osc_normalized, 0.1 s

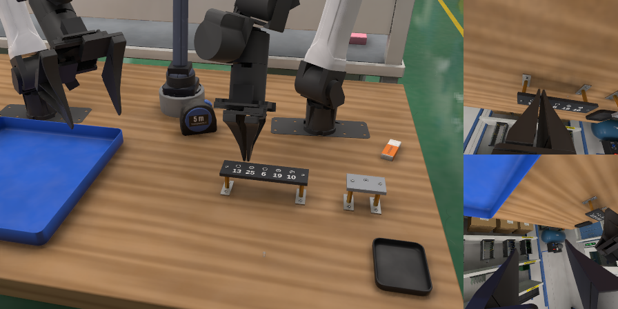R 296 -72 136, 58 54 -61, -70 72 -3, 75. L 253 165 50, 46 -2 -89, 9 100 2, 4. Camera 892 211 469, -83 -9 -55, -11 99 0

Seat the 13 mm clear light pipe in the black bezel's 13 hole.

[0.000, 0.000, 0.000, 0.000, 0.000, 0.000, -1.00, 0.012, 0.000, 0.015, -0.007, 0.004, 0.004, 0.92]
